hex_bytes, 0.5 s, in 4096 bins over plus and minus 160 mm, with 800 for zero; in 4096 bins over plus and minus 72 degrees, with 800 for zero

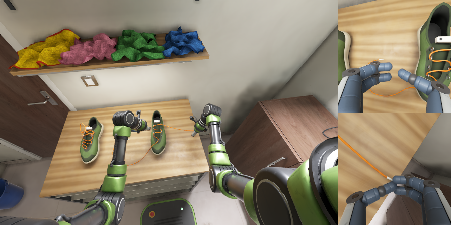R 189 847 476, 0 96 26, 67 -20 72, 0, tips 0 -5 128, 12 5 130, -12 4 130. L -186 753 433, -23 92 32, 97 22 4, 10, tips 0 15 129, 12 -13 131, -12 -13 131. Base. Camera 1785, 0 80 60, 100 0 0

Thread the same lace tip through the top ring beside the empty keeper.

A9F858A1A8D4781806FFF800800800800800800800800800800800800800800800EB3800800800800800800800800800800800800
